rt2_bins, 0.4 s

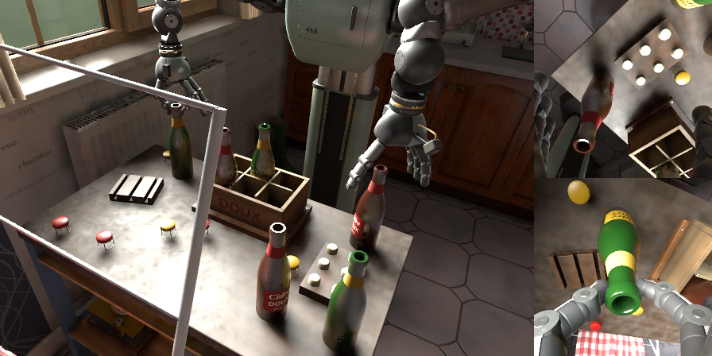R 447 -313 224, 11 11 -99, -40 91 5, 19, tips 0 -20 144, 23 85 142, 0 17 145, -23 84 142. L 542 299 276, 1 0 -100, 72 -70 1, 126, tips 0 76 145, 23 -74 147, 0 -74 147, -23 -74 147. Base. Camera 1217 378 702, -73 -37 -57, -48 87 5

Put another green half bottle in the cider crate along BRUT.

0 125 141 170 128 129 137 246 128 128 128 128 126 129 128 128 128 128 127 129 128 128 128 128 128 128 0 128 128 128 128 128 128 128 128 128 128 128 128 128 128 128
